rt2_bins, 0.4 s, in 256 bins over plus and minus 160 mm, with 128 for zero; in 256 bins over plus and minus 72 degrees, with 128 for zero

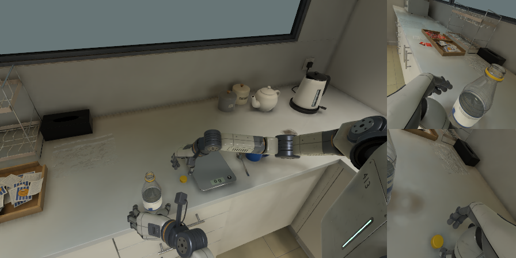R 546 -202 72, -1 1 -100, 99 -17 -1, 46, tips 15 16 124, 24 77 125, 6 77 125, -10 40 66, -21 39 60. L 556 16 106, 41 -70 -59, -86 -51 1, 89, tips 15 5 124, 21 -97 126, 4 -101 125, -12 -101 122, -28 -101 104. Camera 309 338 754, 28 -73 -63, -92 -39 5

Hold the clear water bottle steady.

0 127 126 90 128 128 128 140 128 126 128 128 129 128 128 129 128 128 128 129 128 128 128 149 92 121 128 128 128 55 128 124 128 128 132 128 128 133 128 128 133 128 128 132 130
